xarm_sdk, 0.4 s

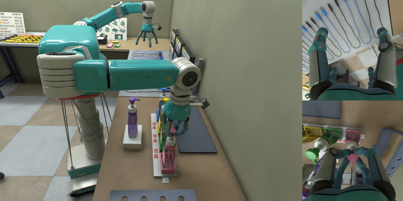R 329 -614 210, 0 0 -100, -84 -55 0, 17, tips 0 -13 121, 13 0 121, 0 18 122, -17 0 122. L 463 139 294, 0 0 -100, 0 -100 0, 126, tips 0 73 123, 73 0 123, 0 -73 123, -73 0 123. Base. Camera 118 -954 602, 28 77 -57, 95 -31 5
right.set_servo_cartesian([329.4, -614.2, 209.8, 179.9, -0.1, -56.9])
right.set_gripper_position(116)
right.move_thumb(0.0, -12.9, 121.1)
right.move_index(13.3, 0.0, 121.3)
right.move_middle(0.0, 17.8, 121.6)
right.move_ring(-17.4, 0.0, 121.9)
left.set_servo_cartesian([462.9, 138.7, 293.5, -179.9, 0.2, 0.0])
left.set_gripper_position(850)
left.move_thumb(0.0, 72.7, 123.1)
left.move_index(72.8, 0.0, 123.1)
left.move_middle(0.0, -72.8, 123.1)
left.move_ring(-72.8, 0.0, 123.1)
base.move(0.0, 0.0, 0.0)

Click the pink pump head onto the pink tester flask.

right.set_servo_cartesian([329.0, -613.8, 209.3, 180.0, -0.1, -56.9])
right.set_gripper_position(182)
right.move_thumb(0.0, -18.6, 120.9)
right.move_index(19.0, 0.0, 121.4)
right.move_middle(0.0, 23.0, 121.8)
right.move_ring(-22.5, 0.0, 122.0)
left.set_servo_cartesian([463.0, 138.6, 293.4, -179.9, 0.2, 0.0])
base.move(-0.1, 0.0, 0.0)
